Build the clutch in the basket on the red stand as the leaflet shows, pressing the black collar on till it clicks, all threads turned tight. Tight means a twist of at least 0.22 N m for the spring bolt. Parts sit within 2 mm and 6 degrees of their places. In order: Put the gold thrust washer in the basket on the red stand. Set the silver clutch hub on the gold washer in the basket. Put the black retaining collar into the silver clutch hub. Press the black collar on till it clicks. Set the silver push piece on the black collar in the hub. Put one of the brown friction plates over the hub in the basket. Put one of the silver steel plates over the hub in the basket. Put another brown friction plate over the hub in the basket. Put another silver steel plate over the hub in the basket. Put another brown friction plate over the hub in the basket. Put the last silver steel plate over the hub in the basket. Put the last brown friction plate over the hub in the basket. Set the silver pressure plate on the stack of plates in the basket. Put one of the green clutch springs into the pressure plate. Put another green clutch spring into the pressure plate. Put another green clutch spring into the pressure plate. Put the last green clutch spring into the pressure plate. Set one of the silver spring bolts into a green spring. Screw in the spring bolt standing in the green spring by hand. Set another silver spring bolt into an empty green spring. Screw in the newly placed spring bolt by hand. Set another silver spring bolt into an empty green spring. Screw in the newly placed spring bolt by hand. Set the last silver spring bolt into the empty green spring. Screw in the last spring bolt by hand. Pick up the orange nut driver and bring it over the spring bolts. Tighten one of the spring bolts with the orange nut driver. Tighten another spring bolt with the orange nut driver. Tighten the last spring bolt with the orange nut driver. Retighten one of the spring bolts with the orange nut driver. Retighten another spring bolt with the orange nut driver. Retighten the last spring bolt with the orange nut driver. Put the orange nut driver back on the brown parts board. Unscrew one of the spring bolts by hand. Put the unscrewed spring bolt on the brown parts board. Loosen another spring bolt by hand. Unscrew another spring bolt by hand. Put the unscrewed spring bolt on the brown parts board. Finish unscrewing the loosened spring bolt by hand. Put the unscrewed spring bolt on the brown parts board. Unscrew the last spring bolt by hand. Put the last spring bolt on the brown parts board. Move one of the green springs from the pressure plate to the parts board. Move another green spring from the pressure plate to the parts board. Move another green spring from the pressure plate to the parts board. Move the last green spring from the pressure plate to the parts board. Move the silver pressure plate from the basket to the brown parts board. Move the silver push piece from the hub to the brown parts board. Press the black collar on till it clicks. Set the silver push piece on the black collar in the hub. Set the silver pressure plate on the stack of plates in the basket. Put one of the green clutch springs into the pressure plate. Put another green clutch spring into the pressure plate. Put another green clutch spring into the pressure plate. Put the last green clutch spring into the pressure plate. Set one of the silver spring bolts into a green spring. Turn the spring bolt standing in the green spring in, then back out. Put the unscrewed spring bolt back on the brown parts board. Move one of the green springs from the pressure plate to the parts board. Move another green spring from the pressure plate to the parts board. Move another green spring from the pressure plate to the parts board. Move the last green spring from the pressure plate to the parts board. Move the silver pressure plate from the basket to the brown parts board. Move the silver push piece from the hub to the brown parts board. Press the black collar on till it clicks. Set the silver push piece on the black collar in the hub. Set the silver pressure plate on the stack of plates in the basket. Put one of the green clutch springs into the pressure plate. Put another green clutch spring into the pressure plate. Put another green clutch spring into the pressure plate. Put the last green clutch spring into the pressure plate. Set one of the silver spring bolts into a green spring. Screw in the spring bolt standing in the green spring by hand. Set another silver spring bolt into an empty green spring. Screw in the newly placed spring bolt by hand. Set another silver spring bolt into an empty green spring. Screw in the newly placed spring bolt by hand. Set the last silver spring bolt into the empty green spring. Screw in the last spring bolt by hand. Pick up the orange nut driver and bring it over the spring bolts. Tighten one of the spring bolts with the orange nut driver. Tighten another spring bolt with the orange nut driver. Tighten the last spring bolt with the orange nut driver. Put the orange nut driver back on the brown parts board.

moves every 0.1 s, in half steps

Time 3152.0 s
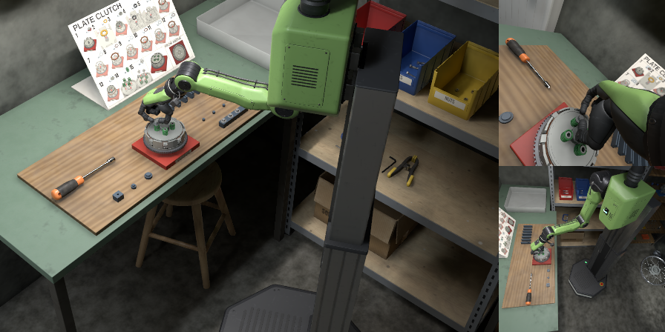C543 R445832657500600500408500539004t516533606i520560608m506544569r490542562e539789634

Rt502504499i499494499
Rt500508498i501490497
Rt499508498i501491497
Ri501493497
Rt499507497
